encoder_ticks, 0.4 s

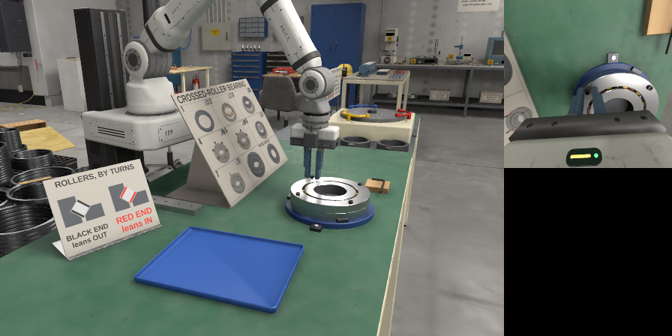R joints -3 47 101 0 33 -99, 608 25 65, 0 0 -100, 98 20 0, 15. Torso joints 603. Base. Camera 1012 -834 389, -54 78 -31, 83 56 -1
2019,2580,3192,2051,2423,921,15,603,0,0,2048

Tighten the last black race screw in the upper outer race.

2018,2580,3192,2046,2424,538,15,603,0,0,2048
